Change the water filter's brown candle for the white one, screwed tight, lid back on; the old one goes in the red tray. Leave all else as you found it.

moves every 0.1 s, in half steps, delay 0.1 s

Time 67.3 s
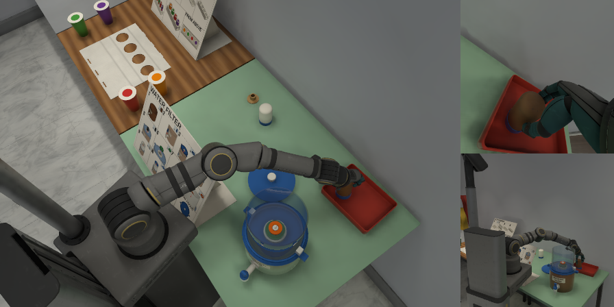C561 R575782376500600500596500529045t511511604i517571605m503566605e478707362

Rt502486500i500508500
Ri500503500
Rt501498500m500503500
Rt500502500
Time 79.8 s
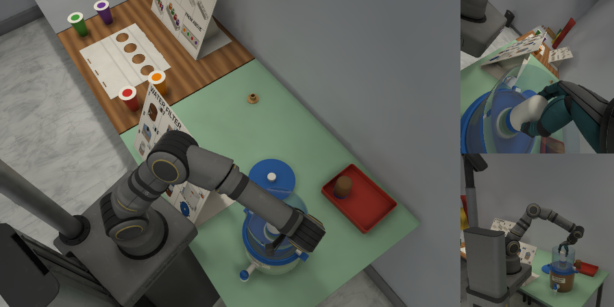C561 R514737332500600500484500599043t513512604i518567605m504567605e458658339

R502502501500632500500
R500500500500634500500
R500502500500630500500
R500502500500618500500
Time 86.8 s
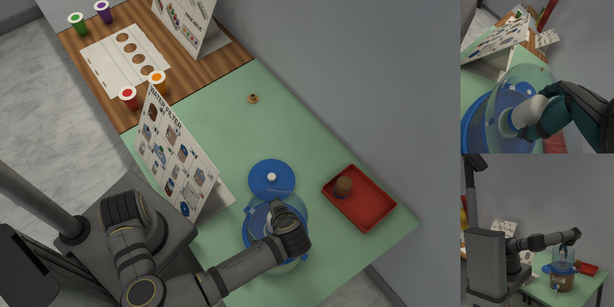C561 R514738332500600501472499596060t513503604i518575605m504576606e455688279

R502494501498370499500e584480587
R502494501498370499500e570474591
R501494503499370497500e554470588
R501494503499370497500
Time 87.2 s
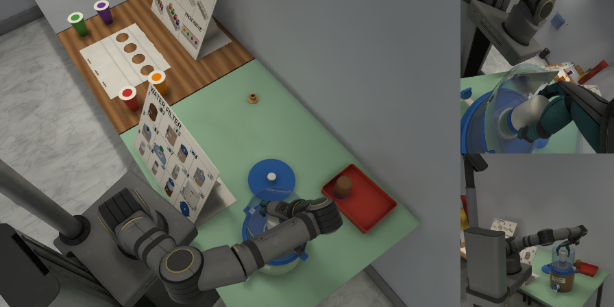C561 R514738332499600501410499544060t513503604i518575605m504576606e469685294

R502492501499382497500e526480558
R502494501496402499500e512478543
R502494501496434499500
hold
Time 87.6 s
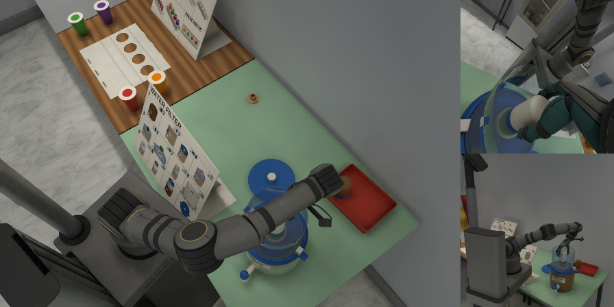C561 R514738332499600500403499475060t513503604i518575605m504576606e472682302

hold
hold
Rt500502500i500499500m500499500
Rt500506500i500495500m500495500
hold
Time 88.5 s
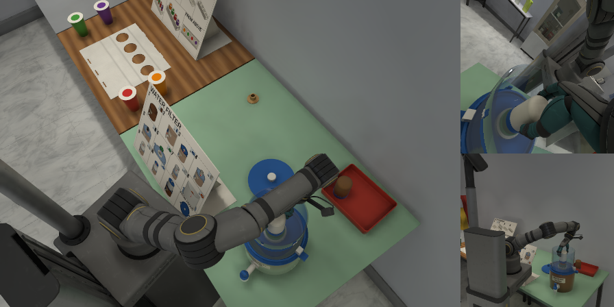C561 R514737332500600499405500467047t513509604i518569605m504569606e472682303

Rt500501500i500499500m500499500
Rt500508500i500496500m500498499
Rt501516498i500492499m500496498
Rt501520497i500489498m500494498
Rt501518497
Rt501519497i500488498m500493499
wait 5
R500500500500526500500
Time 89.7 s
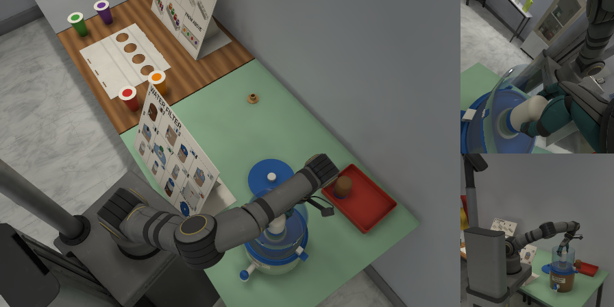C561 R514737332500600500405500467043t513511605i518567605m504567605e472682303

R500500500500558500500e493498489
R500500500500594500500
R500500500500616500500
R500502500502628501500
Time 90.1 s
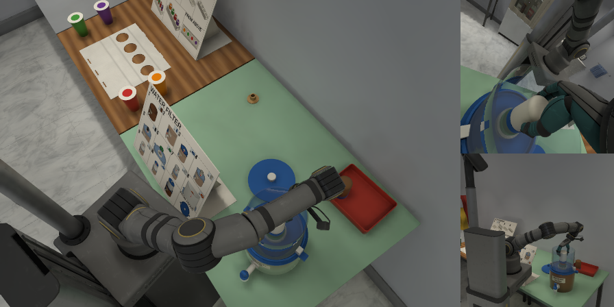C561 R514737332500600499401500517043t513511604i518567605m504567605e470681299

R500502500502630501500e442474444
R500502500502632501500
R502502501500632500500
R502502501500634500500
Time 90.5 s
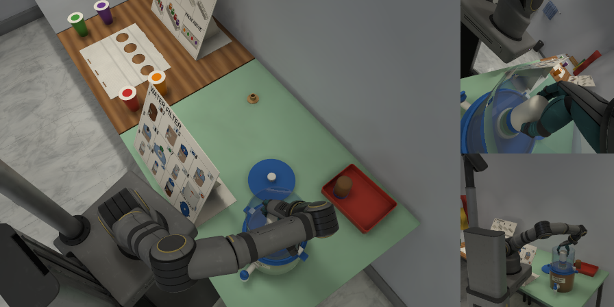C561 R514737332500600500446500584043t513511604i519567605m504567605e458675289

R502502501500632500500e395430486
R502502501501632498500
R502502501501632498500
R501500503501632498500
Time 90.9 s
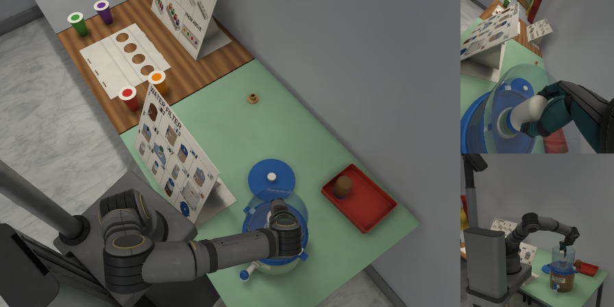C561 R514737332500600500526500597043t513511605i519567605m504567605e439662290

R501500503500630500500
R500500500500618500500
R500500500500604500500
R500500500500590500500
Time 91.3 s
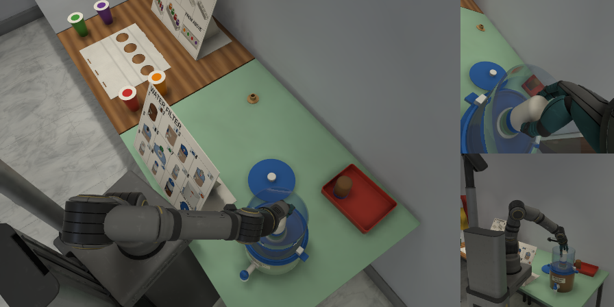C561 R514737332500600500586500551043t513511605i519567605m503567605e427649309

R500502500500576500500
R500502500500562500500
R500502500500554500500
R500502500500552500500
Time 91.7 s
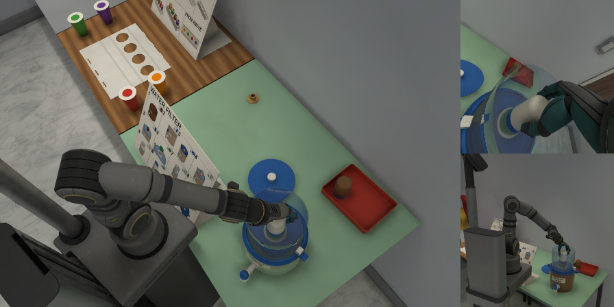C561 R514737332500600500599500510043t513512605i519567605m503567605e424646324

R500502500500554500500t503518497i498488499
R500502500500560500500
R500502500500568500500
R502500501500572500500
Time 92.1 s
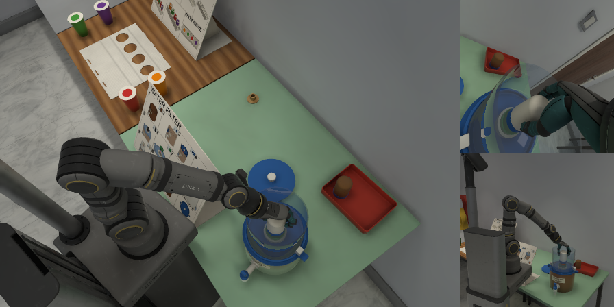C561 R514738332500600500597500474043t514512604i518568605m503568605e424646329

R502500501500582500500
R502500501500602500500
R500502500500622500500
R500502500498632499500t500518497i499487498
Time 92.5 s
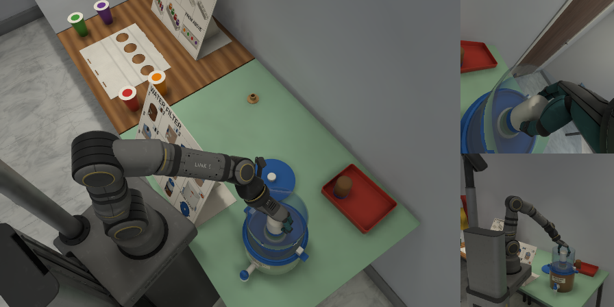C561 R514738332501600501564500423043t515512605i518567605m503567605e432647333

R500502500499634502500
R500502500499632502500
R500502500499632502500e586546546
R497502501499632502500
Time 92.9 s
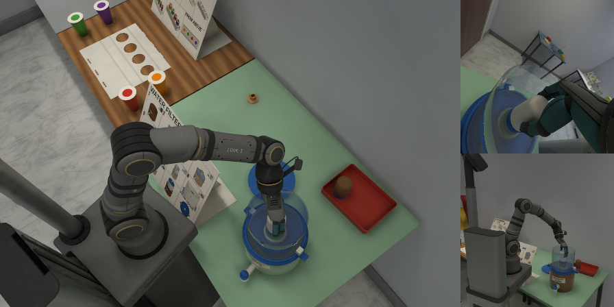C561 R514738332501600500486500401043t514511605i517567605m503567605e449653341

R497502501499634502500
R499500502502634501500t499519496m501494499
R499500502502632501500
R499500502502632501500
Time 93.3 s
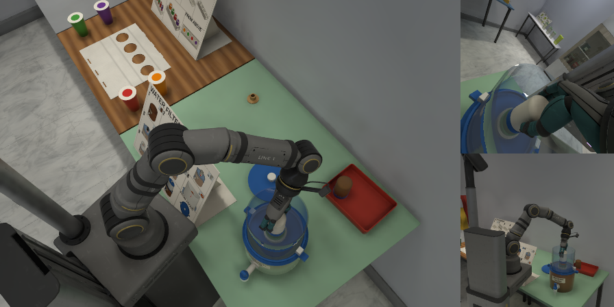C561 R514738332501600499417500444043t513511604i517566605m504567605e462662343

R497502503501624503500e540534493
R497502503501606503500e527536529
R499500504502576501500e515536553
R503500505503542499500t503520497i499491498
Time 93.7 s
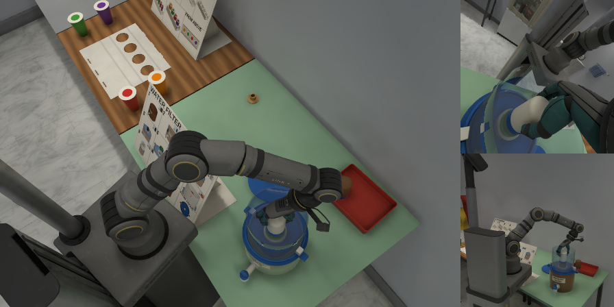C561 R514738331499600499400499510043t511510604i517565605m504566605e467669346

R503500505
hold
hold
R501500504501496498500t501511499i500494500m500497500
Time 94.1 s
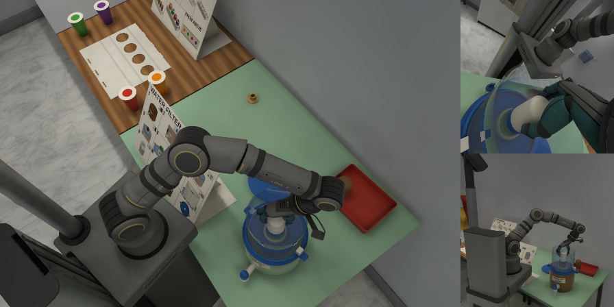C561 R514738332499600500401499517043t512510604i517566605m504566605e468670348

R501500504501494498500t500501500i500499500m500499500
R501500504501494498500t500499500i500501500m500501500
R501500504502488501500t500498500i500501500m500502500
R503498505502468501500t500498500i500502500m500502500
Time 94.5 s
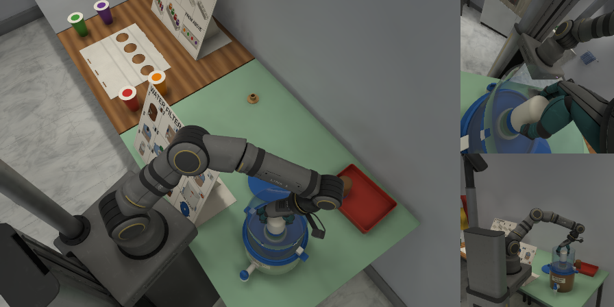C561 R514738332500600500401500513047t512508604i517567605m504568605e467670348

R503496503500440500500t499498500i500503500m500503500
R501496503501408498500t500494500i500508500m500507500
R499498502500386500500t500495500i500508500m500507500
R499498504500372500500i500505500
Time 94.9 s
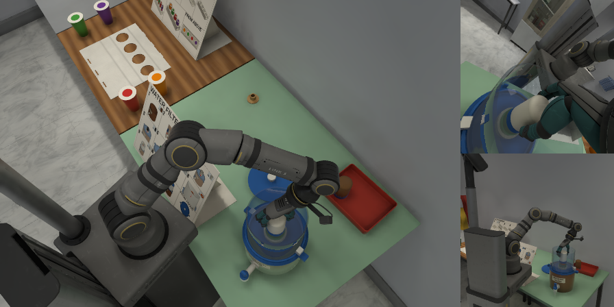C561 R514738332500600500407500464057t512504604i517574605m504573605e463668352

R501498503500368500500t500499500
R501498503500368500500
R501498503498368499500
R499496502498368499500
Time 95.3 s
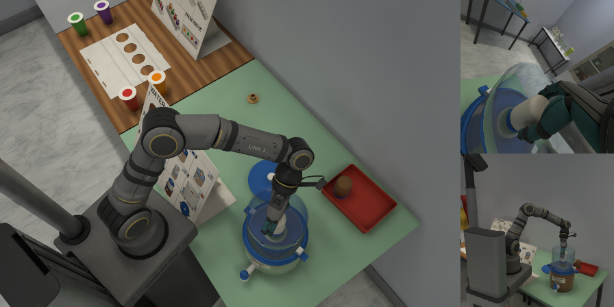C561 R514738332500600500464500407060t512503604i517576605m504576605e450658353

R499498502500368500500
R500498500500368500500
R500500500500370500500
R499500502500370500500
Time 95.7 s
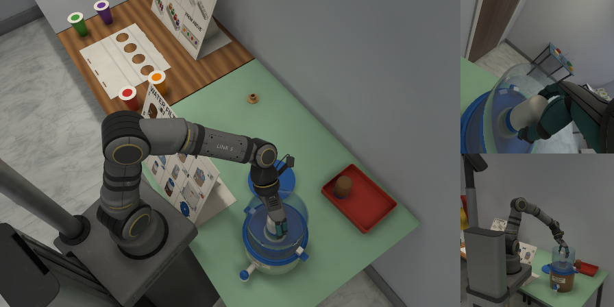C561 R514738332500600499545500411060t512503604i517576605m504576605e435649341

R499500502500372500500
R499500502502376501500
R500498500502384501500e461498423
R503496499501394498500e477506413
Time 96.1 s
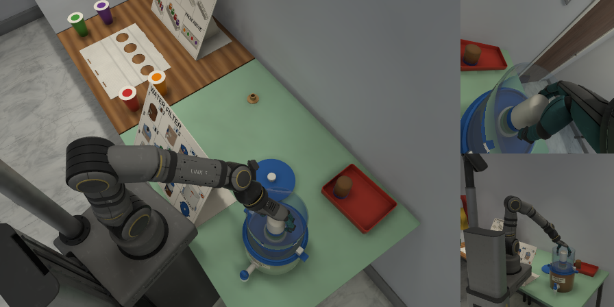C561 R514738332499600500595501470060t512503604i517576605m504576605e425646326

R503494499501404498500
R503500497501412498500
R503502499501404503500e518576319
R501504498499388502500e532616309
